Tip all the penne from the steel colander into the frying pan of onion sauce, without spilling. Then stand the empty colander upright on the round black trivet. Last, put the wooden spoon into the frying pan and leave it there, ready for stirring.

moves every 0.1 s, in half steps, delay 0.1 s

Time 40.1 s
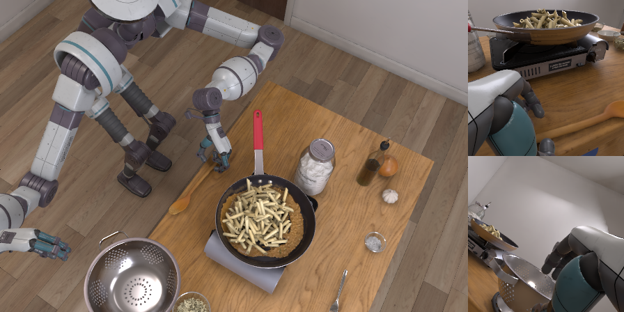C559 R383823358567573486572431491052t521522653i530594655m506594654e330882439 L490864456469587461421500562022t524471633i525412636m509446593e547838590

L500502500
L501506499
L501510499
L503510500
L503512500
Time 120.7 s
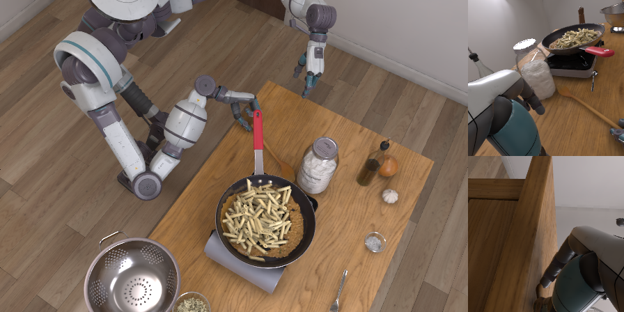C559 R533866507547554430586491550014t521529653i524572655m509555584e429891451 L574824523475596490479505598054t521495654i522395654m508446593e543798657

Rt501493500m499500503 Lt500491492i502509485
Rt501495500m499500503 Lt502489485i501503492
Lt502490483i501503496
Rm500500502 Lt501493489i500503499
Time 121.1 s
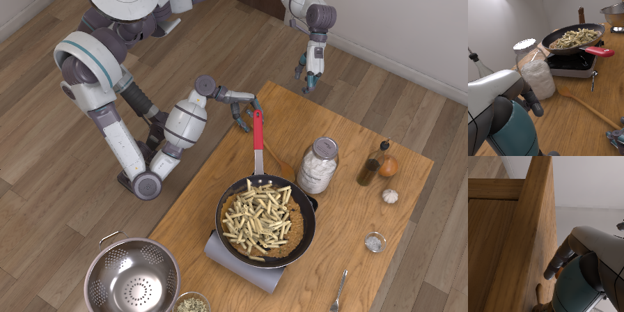C559 R533866507547554430586491550030t521521653i522587654m508555590e429891451 L574824523475596490479505598035t523482646i524408637m508446593e543798657

Rm500500502 Lt501496494i501503499
Lt500497498
Rt502500500m500500501
Lt500502502i500501500
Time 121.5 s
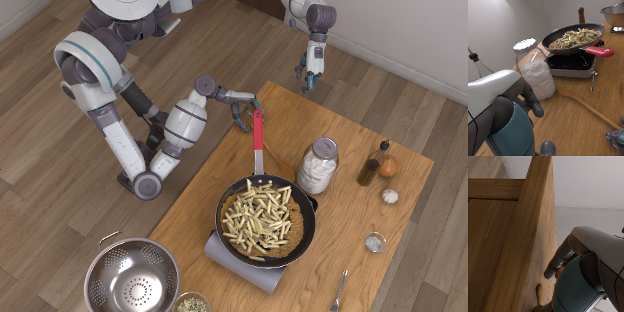C559 R533866507547554430586491550031t521520653i522587654m508554592e429891451 L574824523475596490479505598026t524475634i525410635m508446593e543798657

Lt500499500i500504499m500500498
Rt502501500 Li500501500m500499500
Li500499500
Lm500500501
hold
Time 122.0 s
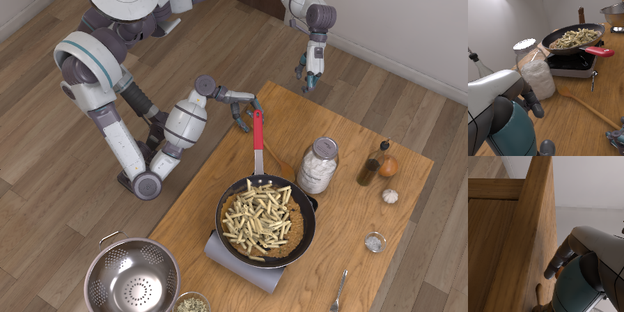C559 R533866507547554430586491550031t521520653i522587654m508554593e429891451 L574824523475596490479505598024t524473634i525411635m508446593e543798657

Rt502502501
hold
hold
Rt503502500
hold
hold
hold
hold
hold
hold
Rt503501499
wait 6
Rt503501501
hold
hold
hold
Rt503500500
hold
hold
hold
hold
Rt503500500
hold
Rt503499500
hold
hold
R499498501 L497502497503498500500
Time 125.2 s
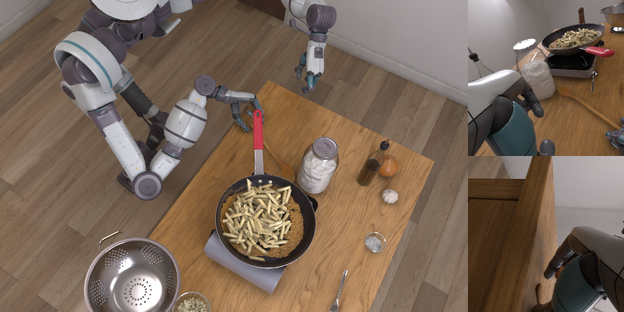C559 R533865507547553429586491550029t521521653i522587654m508554593e429891451 L574824523475596490479505598024t524473634i525411635m508446593e543798657

R496492504 L494506495506494500500
R492480506 L490512490511488500500
R489468503t500500501 L485516486516480498500
R484460493501500501500t498501500 L478522479521474495500
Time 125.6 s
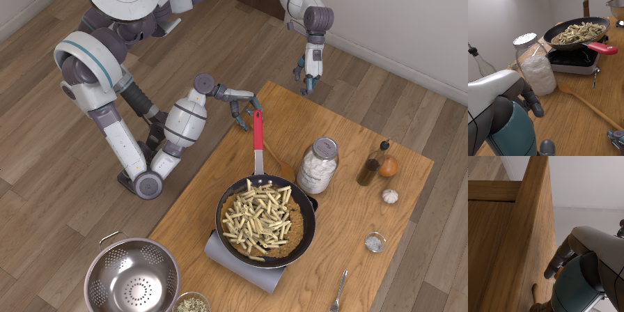C559 R532863508547554430586491550030t524521653i522587654m508554593e430891452 L573826522476597494473499596024t524473634i525411635m508446593e543797656

R478460477502500504500t497502500 L474528475524470495500
R472464449502500507500t498503499 L471530473525464494500
R466468422502498510500t499503500 L469532471521462492500e509468464
R460472402502498513500t500503500e448466427 L467532471518460490500e509468464
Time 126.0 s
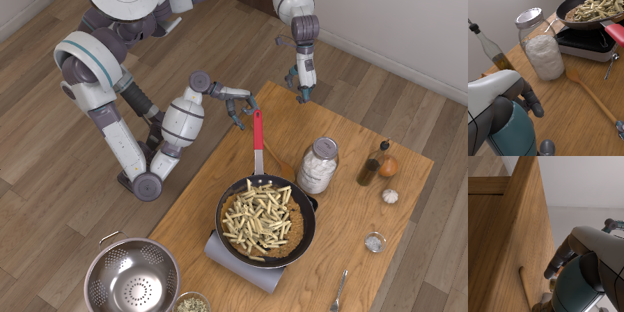C559 R527855501545556430586494551027t522523653i522587654m508554593e431888449 L567832518480598505451485586024t524473634i525411635m508446593e545792650

R457472394502498513500t500503500e435460423 L465532473514458488500e507474463
R457474388502498513500t500503500 L462532473508458488500e509480462
R456476390503498514500t500503500 L462532476505458489500
R453476393503498514500t500503500 L464534477501458487500
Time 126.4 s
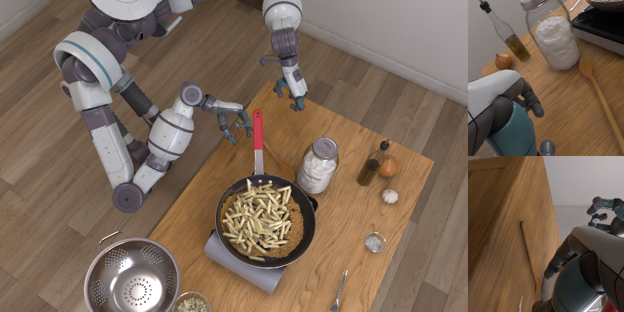C559 R518850479542560432585501553024t522526653i522587654m508554593e418880433 L561839512485599508427484566024t524473634i525411635m508446593e546786643

R449474394503498514500 L462532476495456487500
R439478399502498513500 L461534477491456489500
R432478403502500513500 L462532476490458490500e510498454
R429480406502498513500 L465532478487458490500
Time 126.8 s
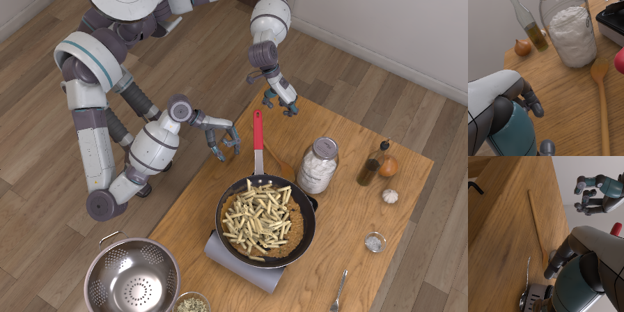C559 R506845458537565434583508555022t522529653i522587654m508554593e400872420 L553845507492600500409493540024t524473634i525411635m508446593e548786634

R426478406503498514500 L465530478486458492500
R424480406503498514500 L467532480481458493500
R425480408502500513500 L467530480480460495500
R425480408502498513500 L468532481479460496500e510520454
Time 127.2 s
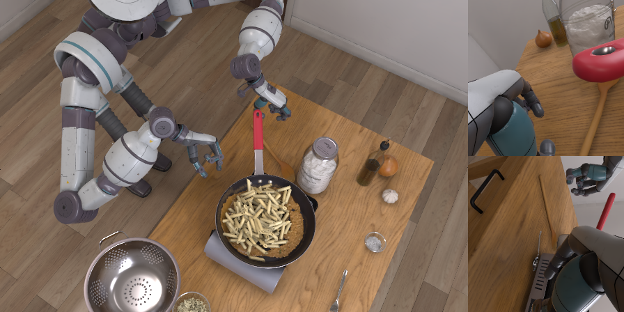C559 R490841438532570436581514556022t522529653i522587654m508554593e377861411 L547852502500599487401501511024t524473634i525411635m508446593e550788625

R425480408502498513500e391440491 L474530481479460496500
R425480408502498513500e397438496 L474530481479462496500
R428482410502500513500e402438499 L477530484477462498500
R432482417502500513500e415442503 L480528484477462498500
